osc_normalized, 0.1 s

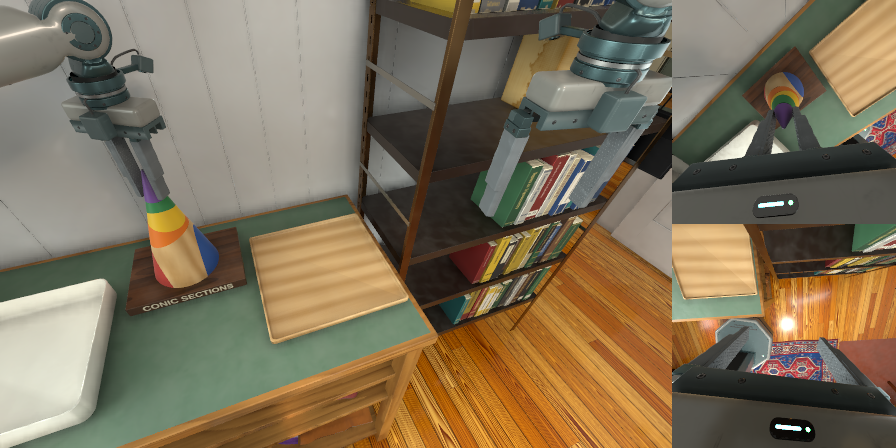R 466 -337 310, 0 -1 -100, 0 -100 1, 128. L 676 262 235, 0 0 -100, -34 -94 0, 32. Base. Camera 164 -12 576, 73 -10 -67, -14 -99 0

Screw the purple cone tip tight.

[0.000, 0.000, 0.000, 0.000, 0.000, 0.000, -1.00, 0.000, 0.000, 0.000, 0.000, 0.000, -0.310, 0.64, 0.000, 0.000, 0.000]
